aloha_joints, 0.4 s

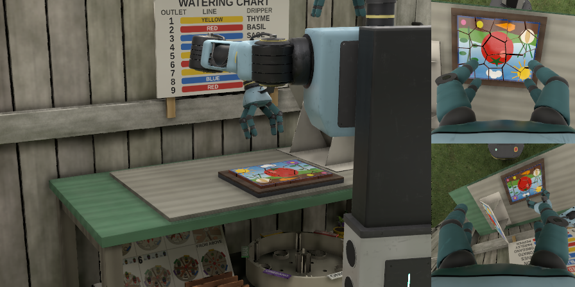R joints 147 6 -119 61 148 -104 -43, 442 -37 504, 0 0 -100, 0 100 0, 112, tips 19 -66 131, 19 66 131, -19 66 131, -19 -66 131. L joints 91 30 -101 67 -65 93 149, 503 161 154, -36 -15 -92, -41 91 1, 80, tips 19 48 131, 19 -48 131, -19 -48 131, -19 48 131. Torso joints 738. Base. Camera -1264 549 545, 96 -13 -23, -14 -99 -1
[1.590, 0.529, -1.764, 1.173, -1.140, 1.615, 2.607, 0.71, 0.019, 0.048, 0.131, 0.019, -0.048, 0.131, -0.019, -0.048, 0.131, -0.019, 0.048, 0.131, 2.566, 0.103, -2.071, 1.064, 2.575, -1.816, -0.745, 1.00, 0.019, -0.066, 0.131, 0.019, 0.066, 0.131, -0.019, 0.066, 0.131, -0.019, -0.066, 0.131, 0.738, 0.000, 0.000, 0.000]

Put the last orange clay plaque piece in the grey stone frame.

done
